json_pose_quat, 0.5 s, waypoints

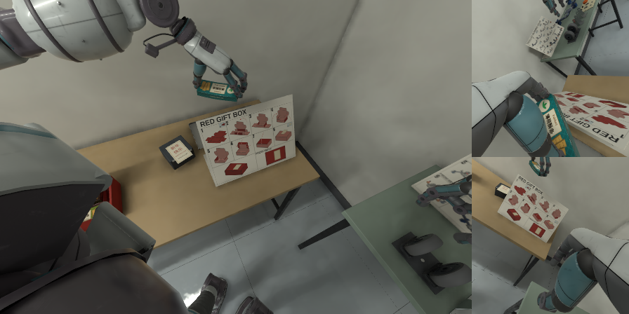R 463 -286 335, -1 1 -100, 57 82 0, 39, tips 21 17 153, 22 99 155, 8 54 93. L 552 360 371, 24 8 -97, -31 95 0, 119, tips 22 20 149, 30 -130 154, 6 -132 154. Base. Camera 134 38 720, 49 30 -82, 52 -85 0
{"right": {"position": [0.463, -0.286, 0.335], "rotation": [0.004, -0.300, -0.954, -0.004], "gripper": 0.039, "thumb": [0.021, 0.017, 0.153], "index": [0.022, 0.099, 0.155], "middle": [0.008, 0.054, 0.093]}, "left": {"position": [0.552, 0.360, 0.371], "rotation": [0.129, -0.155, 0.979, 0.022], "gripper": 0.119, "thumb": [0.022, 0.020, 0.149], "index": [0.030, -0.130, 0.154], "middle": [0.006, -0.132, 0.154]}, "base": [0.000, 0.000, 0.000]}

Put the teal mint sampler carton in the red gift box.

{"right": {"position": [0.462, -0.286, 0.335], "rotation": [0.004, -0.300, -0.954, -0.003], "gripper": 0.040, "middle": [0.009, 0.055, 0.093]}, "left": {"rotation": [0.129, -0.155, 0.979, 0.021], "gripper": 0.115, "thumb": [0.022, 0.016, 0.151], "index": [0.030, -0.127, 0.155], "middle": [0.006, -0.130, 0.155]}, "base": [-0.014, 0.007, 0.240]}
